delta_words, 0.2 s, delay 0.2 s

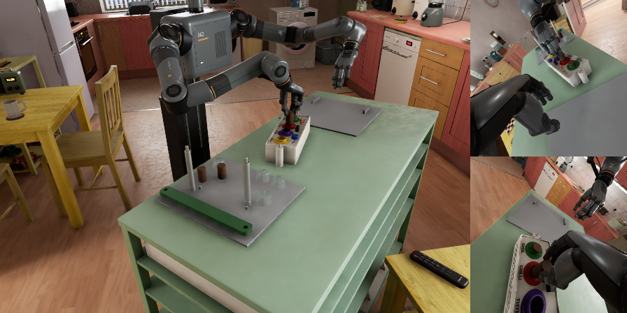R 187 509 1241, -1 100 0, 76 1 65, 22, tips 17 26 124, 25 65 124, 6 64 124, -14 43 56. L 418 462 1402, 0 100 0, 49 0 87, 43, tips 16 -17 124, 26 -76 125, 6 -76 124, -13 -40 66. Base. Camera 1512, -3 49 87, 100 5 0

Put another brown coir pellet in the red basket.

R right 1 down 7 close 15t501510498i500495499m500496499r500499500 L right 0 tipaway 0 open 1t500500500i500500500r500500499 B500500500
